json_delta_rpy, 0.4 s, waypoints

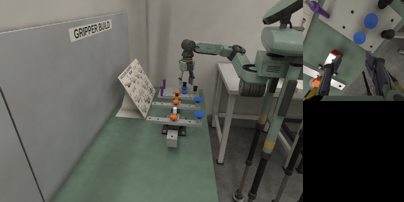R 604 -133 156, -1 1 -100, -72 -69 0, 66. Base. Camera 389 1102 644, 31 -84 -45, -94 -35 -1

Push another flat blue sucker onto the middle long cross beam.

{"arm": {"position": {"x": 17.4, "y": -50.6, "z": -47.2}, "rotation": {"roll": -0.6, "pitch": -0.4, "yaw": -2.9}}}
